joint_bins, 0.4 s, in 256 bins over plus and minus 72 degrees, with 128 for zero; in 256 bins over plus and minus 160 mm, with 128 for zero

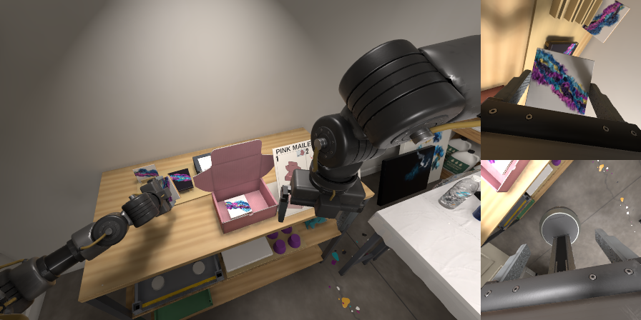R joints 118 16 -96 130 -73 22 -153, 374 -97 382, 0 0 -100, 0 -100 0, 110. L joints 11 46 -34 115 1 -64 -6, 563 367 152, 78 16 -60, 46 50 73, 95. Torso joints 892. Base. Camera 132 13 754, 73 11 -68, 16 -99 0

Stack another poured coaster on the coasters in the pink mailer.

128 128 128 128 128 128 128 255 138 128 112 143 105 109 97 198 128 128 128 128
